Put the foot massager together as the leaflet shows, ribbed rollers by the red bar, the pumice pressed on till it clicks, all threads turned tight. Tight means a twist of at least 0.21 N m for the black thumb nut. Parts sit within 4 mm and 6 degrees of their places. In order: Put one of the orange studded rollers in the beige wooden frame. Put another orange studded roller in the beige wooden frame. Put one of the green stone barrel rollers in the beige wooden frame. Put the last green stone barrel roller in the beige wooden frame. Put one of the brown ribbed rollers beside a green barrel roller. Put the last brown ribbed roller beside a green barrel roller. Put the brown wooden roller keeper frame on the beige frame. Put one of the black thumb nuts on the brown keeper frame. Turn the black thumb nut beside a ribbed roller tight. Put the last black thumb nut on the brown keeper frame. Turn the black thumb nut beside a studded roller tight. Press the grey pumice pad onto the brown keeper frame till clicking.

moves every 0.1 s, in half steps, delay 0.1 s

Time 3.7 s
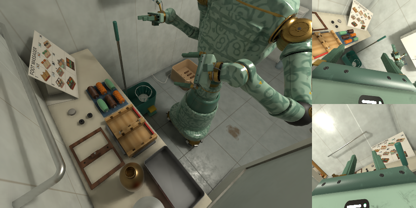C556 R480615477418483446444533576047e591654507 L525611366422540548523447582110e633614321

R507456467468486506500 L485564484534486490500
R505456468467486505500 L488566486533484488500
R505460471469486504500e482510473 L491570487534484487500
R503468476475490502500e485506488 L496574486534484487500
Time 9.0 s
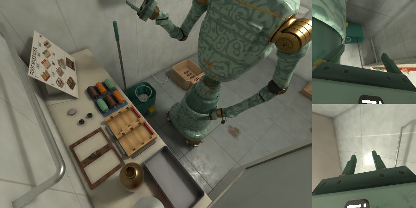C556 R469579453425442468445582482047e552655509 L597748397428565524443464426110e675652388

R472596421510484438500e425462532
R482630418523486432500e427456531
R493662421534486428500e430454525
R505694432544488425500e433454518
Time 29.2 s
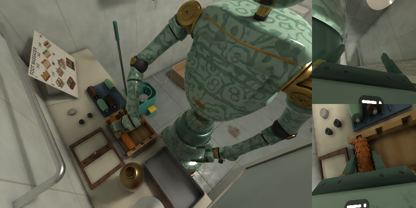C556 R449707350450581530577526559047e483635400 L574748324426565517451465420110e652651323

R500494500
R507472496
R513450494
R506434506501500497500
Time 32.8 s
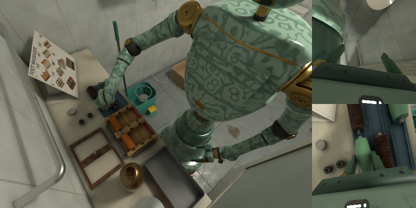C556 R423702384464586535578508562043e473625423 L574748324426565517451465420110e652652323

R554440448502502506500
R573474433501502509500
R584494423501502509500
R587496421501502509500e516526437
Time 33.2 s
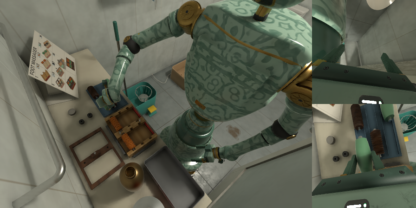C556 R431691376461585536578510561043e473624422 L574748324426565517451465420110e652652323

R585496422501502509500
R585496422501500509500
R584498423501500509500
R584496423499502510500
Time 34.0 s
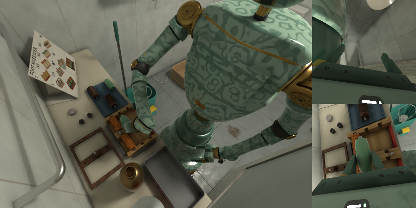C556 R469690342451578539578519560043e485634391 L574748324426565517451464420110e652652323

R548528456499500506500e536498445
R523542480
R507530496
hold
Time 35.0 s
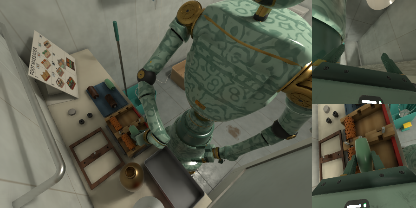C556 R480698332448576539577523559043e493634377 L574748324426565517451465420110e652652323

R504512499
R506514498
R505510497
R505510497
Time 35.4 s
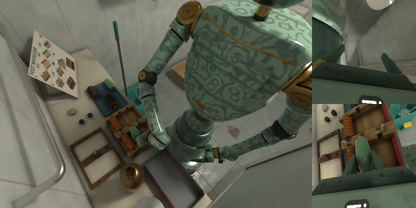C556 R481700331448576539577523559043e494634377 L574748324426565517451465420110e652652323

R502510499
R501514502495498496500
R499518503491498494500
R499518503490498492500
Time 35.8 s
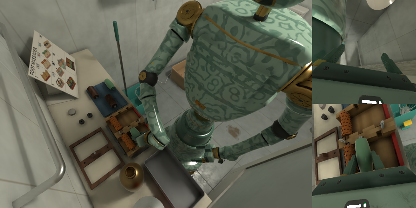C556 R481703331448577538577523559043e495635377 L574748324426565517451465420110e652652323

R498514501491498494500
R500508500494498494500
R499504503
hold
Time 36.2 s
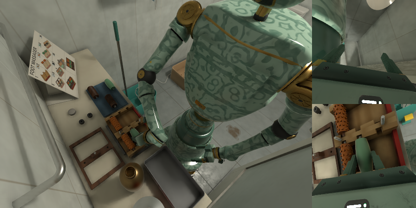C556 R481706331452582532578522559043e493635380 L574748324426565517451465420110e652652323

hold
R498502501500500500510
R498502501500500500504
R497500499
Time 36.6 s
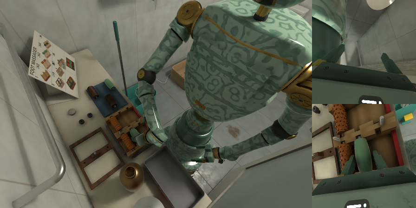C556 R481706332452582532578522559052e493635380 L574748324426565517451465420110e652651323

hold
R505486497
R513458494
R511436502
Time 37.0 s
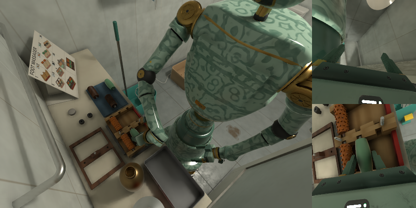C556 R482704331452582532578522559047e492635380 L574748324426565517451465420110e652652323

R498432526501500497500
R477448556
R458476582503500498500
R448494596505500497500
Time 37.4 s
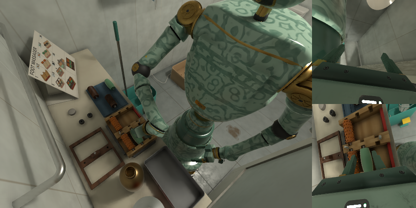C556 R480692338453583531577522559047e486633387 L574748324426565517451465420110e652652323

R444502601507500496500
R444502601507502496500
R445500598504502495500
R443500600504500495500
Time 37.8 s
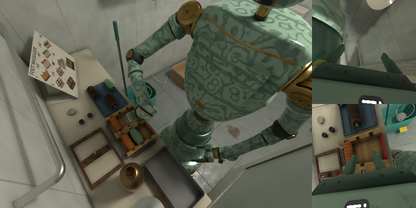C556 R468692359455583534578518560047e477630407 L574748324426565517451465420110e652652323

R446502600
R445502598503500498500
R443500600505500497500
R445500598504500495500
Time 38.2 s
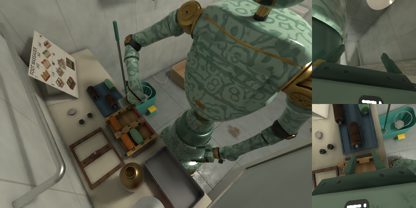C556 R456693381457583535578514561047e473624427 L574748324426565517451465420110e652652323

R445500598504500495500
R443500600
R447500597502500496500
R445504598504500495500
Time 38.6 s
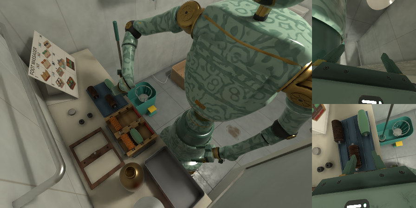C556 R444693401460584537578511561047e473615443 L574748324426565517451465420110e652652323

R445510594
R451520582503500498500
R462530559
R476528533
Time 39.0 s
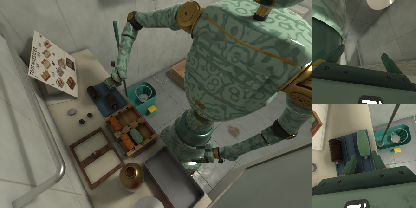C556 R433696420462584539579507561047e475608453 L574748324426565517451464420110e652652323

R490516514
hold
hold
hold
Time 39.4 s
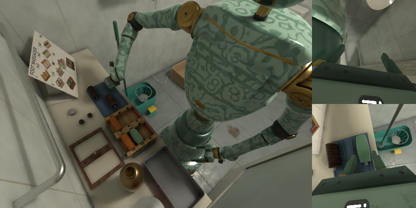C556 R431699423462584539579507562047e476608453 L574748324426565517451464420110e652652323

hold
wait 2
R492506505495498496500
R483514514493498493500
R480524518
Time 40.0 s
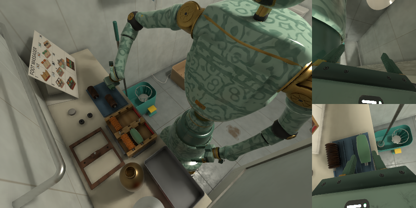C556 R430700424463585537578507562047e476608453 L574748324426565517451465420110e652652323

R482532517
R485534514
R489528512
R496516508
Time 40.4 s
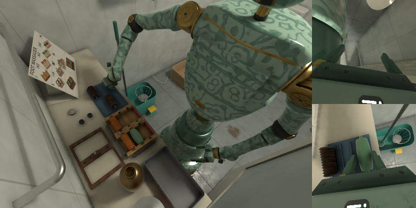C556 R426707427464586536578506562047e476610452 L574748324426565517451465420110e652652323

hold
hold
R500500500498500501481
R500500500
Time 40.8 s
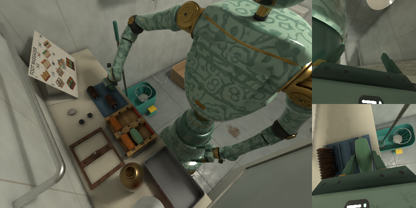C556 R426708428464586536578507562047e476612451 L574748324426565517451465420110e652651323

hold
hold
R500494500
R500470500
R501442494
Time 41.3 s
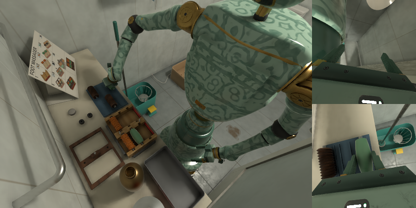C556 R426708428464586536578507562043e476611452 L574748324426565517451465420110e652652323

R512430475501500502500
R526436449501500504500
R537458425502502506500
R543482412501502509500e486524461
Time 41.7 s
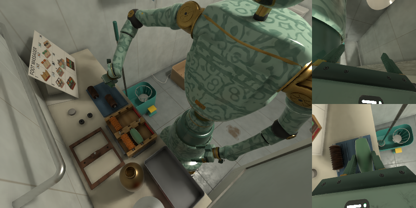C556 R428697424463586536578508562043e476606455 L574748324426565517451464420110e652652323

R547496404501502509500
R547498404501502509500
R549498403501502509500
R550496405501502509500
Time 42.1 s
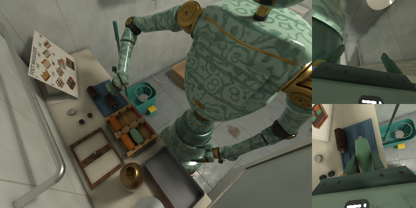C556 R437694406459583537578512561043e473613445 L574748324426565517451465420110e652651323

R547496407501502509500
R547498404501502509500
R548498406501500509500
R550496405500500507500
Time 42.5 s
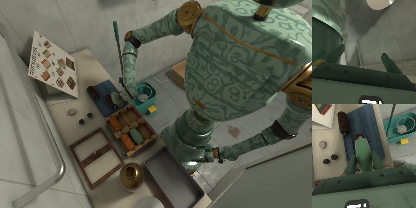C556 R448694383454580538579517559043e473623429 L574748324426565517451465420110e652651323

R548498406498502508500e516530411
R545502413499502510500
R533516438
R521528462499500503500
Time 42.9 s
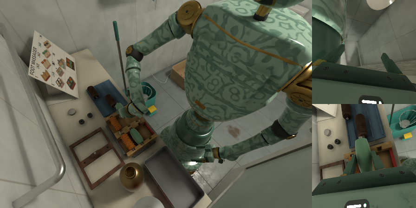C556 R458694364449577539578522559043e477630411 L574748324426565517451465420110e652651324

R509520485
hold
R501500502
hold
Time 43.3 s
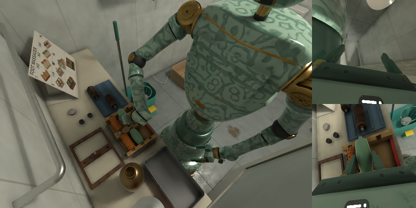C556 R461698358448576539578523559043e480633405 L574748324426565517451465420110e652651323

hold
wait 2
R498498497
R494498494
R494502494
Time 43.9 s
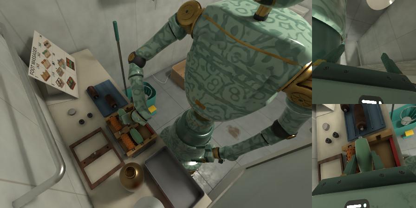C556 R461698358449576539578523559043e480633405 L574748324426565517451465420110e652651324

R498508497
R503510498
R505508497
R503508498
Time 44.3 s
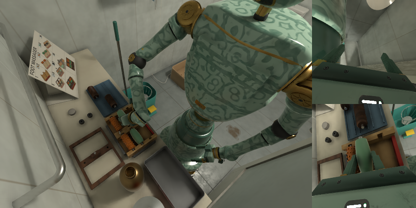C556 R460700358449576539578523559043e480633404 L574748324426565517451465420110e652651324

R502510499
R501514502496498498500
R499518503491498494500
R498518504490498492500
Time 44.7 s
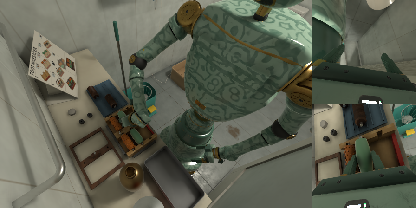C556 R460702357449576539578523559043e481634403 L574748324426565517451465420110e652651324

R497514502491498494500
R500508500495498496500
R500504500496498498500
hold
